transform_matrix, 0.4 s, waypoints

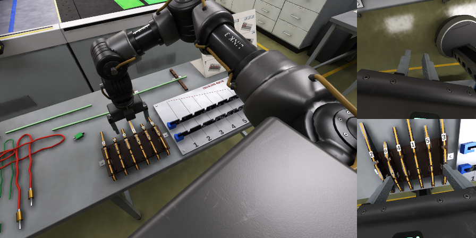R 524 -154 982, 0 0 -100, -17 -99 0, 110. L 367 447 973, 0 0 -100, -53 -85 0, 26. Base. Camera 108 -47 1519, 48 -39 -79, -63 -78 0
right matrix: 0.985 -0.172 -0.004 0.524 -0.172 -0.985 0.003 -0.154 -0.004 -0.002 -1.000 0.982; gripper: 0.110
left matrix: 0.850 -0.527 0.001 0.367 -0.527 -0.850 -0.001 0.447 0.002 0.000 -1.000 0.973; gripper: 0.026
base: 0.000 0.000 0.000

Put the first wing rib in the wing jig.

right matrix: 0.983 -0.186 -0.004 0.520 -0.186 -0.983 0.003 -0.153 -0.005 -0.002 -1.000 0.952; gripper: 0.070
left matrix: 0.850 -0.527 0.001 0.367 -0.527 -0.850 -0.001 0.448 0.002 0.000 -1.000 0.973
base: 0.000 0.000 -0.001
